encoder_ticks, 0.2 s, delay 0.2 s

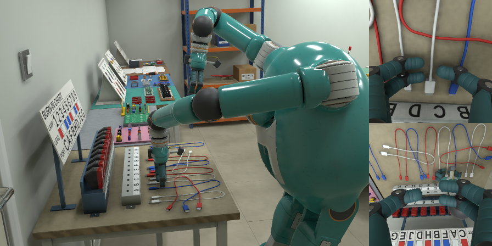R joints 122 78 -85 133 109 -81 -10, 341 -174 299, 18 0 -98, 1 100 1, 22, tips 0 -20 129, 12 19 131, -12 19 131. L joints 94 9 -94 59 93 -69 -21, 472 -91 -1, 1 0 -100, -1 100 0, 16, tips 0 17 129, 12 -16 131, -12 -15 130. Torso joints 479. Base. Camera 521 1140 587, -11 -95 -29, -99 12 -4
3434,2937,1080,3562,3287,1124,1929,22,0,-20,129,12,19,131,-12,19,131,3114,2149,983,2717,3108,1266,1810,16,0,17,129,12,-16,131,-12,-15,130,479,0,0,2048

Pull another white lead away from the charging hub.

3435,2938,1080,3562,3287,1124,1929,22,0,-20,129,12,19,131,-12,19,131,3114,2146,982,2710,3109,1263,1807,8,0,13,129,12,-12,131,-12,-12,131,479,0,0,2048
